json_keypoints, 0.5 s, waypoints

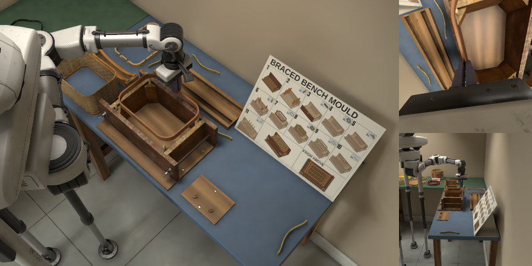R 523 363 196, 1 0 -100, -75 -66 0, 4. Base. Camera 532 -505 1264, 4 54 -84, 100 -8 -1
{"arm": {"points": [522.4, 363.5, 316.0, 532.2, 371.0, 196.0, 514.1, 355.0, 195.9]}, "base": [0.0, 0.0, 0.000]}

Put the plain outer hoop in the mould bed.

{"arm": {"points": [511.2, 373.0, 300.8, 518.9, 379.2, 180.7, 503.9, 365.9, 180.8]}, "base": [0.1, 0.1, 0.000]}
